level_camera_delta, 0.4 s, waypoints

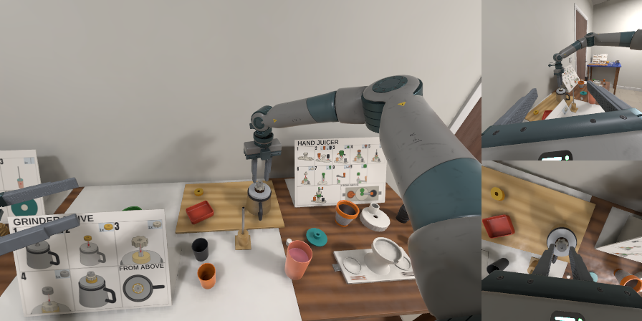R 79 551 626, 0 100 0, 98 0 21, 38. L -354 325 298, 82 9 56, 57 -7 -82, 128. Base. Camera 726, 0 59 80, 100 0 0

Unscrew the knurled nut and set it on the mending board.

R501523500 L500500500 B500500500
